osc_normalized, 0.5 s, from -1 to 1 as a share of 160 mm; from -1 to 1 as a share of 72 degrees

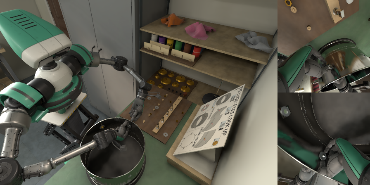R 448 -25 114, 20 98 -1, 1 -1 -100, 14, tips 17 26 106, 18 66 107, 6 44 68, -10 42 60, -22 40 54. L 459 10 116, -18 -98 -4, 0 -4 100, 0, tips 15 -36 124, 16 -56 125, 7 -46 62, -10 -43 56, -22 -41 51. Base. Camera 660 -491 833, -23 70 -68, 95 31 0

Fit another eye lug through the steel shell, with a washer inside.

[0.000, 0.000, 0.000, 0.000, 0.000, 0.000, 0.54, -0.007, -0.024, -0.007, -0.005, 0.014, -0.002, 0.000, 0.000, 0.000, 0.000, 0.000, 0.000, 0.000, 0.000, 0.000, 0.000, 0.000, 0.000, 0.000, 0.000, 0.000, 0.63, -0.001, 0.067, 0.000, -0.010, -0.082, -0.001, 0.000, 0.011, 0.057, 0.003, 0.012, 0.051, 0.003, 0.021, 0.036, 0.000, 0.000, 0.000]
